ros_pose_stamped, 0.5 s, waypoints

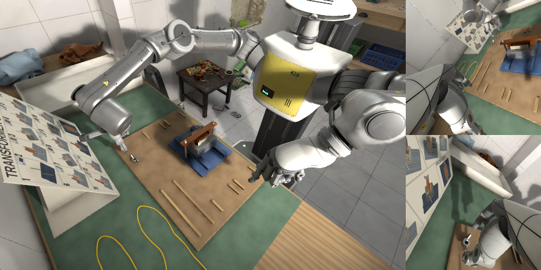R 746 -229 50, 0 0 -100, -27 -96 0, 33, tips 13 16 134, 17 85 135, 7 47 80, -11 43 72. L 534 241 178, 0 0 -100, -82 57 0, 70, tips 9 8 133, 16 -108 136, 7 -47 80, -11 -44 72. Base. Camera 844 303 602, -46 -49 -74, -75 66 3
right_pose: {position: {x: 0.7464, y: -0.2289, z: 0.0500}, orientation: {x: 0.991, y: -0.134, z: -0.001, w: 0.001}}
right_gripper: {position: 0.0334}
right_thumb: {thumb_x: 0.0129, thumb_y: 0.0163, thumb_z: 0.1340}
right_index: {index_x: 0.0165, index_y: 0.0848, index_z: 0.1355}
right_middle: {middle_x: 0.0068, middle_y: 0.0470, middle_z: 0.0803}
right_ring: {ring_x: -0.0106, ring_y: 0.0433, ring_z: 0.0719}
left_pose: {position: {x: 0.5341, y: 0.2412, z: 0.1783}, orientation: {x: -0.463, y: 0.887, z: -0.002, w: 0.001}}
left_gripper: {position: 0.0699}
left_thumb: {thumb_x: 0.0090, thumb_y: 0.0084, thumb_z: 0.1333}
left_index: {index_x: 0.0164, index_y: -0.1082, index_z: 0.1355}
left_middle: {middle_x: 0.0069, middle_y: -0.0472, middle_z: 0.0797}
left_ring: {ring_x: -0.0107, ring_y: -0.0435, ring_z: 0.0715}
base: {forward: 0.0000, left: 0.0000, turn_left: 0.000}

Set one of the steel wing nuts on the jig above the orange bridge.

right_pose: {position: {x: 0.7461, y: -0.2292, z: 0.0359}, orientation: {x: 0.991, y: -0.135, z: 0.000, w: 0.001}}
right_gripper: {position: 0.0330}
right_thumb: {thumb_x: 0.0129, thumb_y: 0.0159, thumb_z: 0.1340}
right_index: {index_x: 0.0164, index_y: 0.0849, index_z: 0.1351}
right_middle: {middle_x: 0.0068, middle_y: 0.0470, middle_z: 0.0806}
right_ring: {ring_x: -0.0106, ring_y: 0.0433, ring_z: 0.0721}
left_pose: {position: {x: 0.5339, y: 0.2412, z: 0.1784}, orientation: {x: -0.463, y: 0.887, z: -0.001, w: 0.001}}
left_thumb: {thumb_x: 0.0092, thumb_y: 0.0092, thumb_z: 0.1338}
left_index: {index_x: 0.0164, index_y: -0.1103, index_z: 0.1353}
left_ring: {ring_x: -0.0107, ring_y: -0.0435, ring_z: 0.0716}
base: {forward: 0.0000, left: 0.0002, turn_left: 0.000}
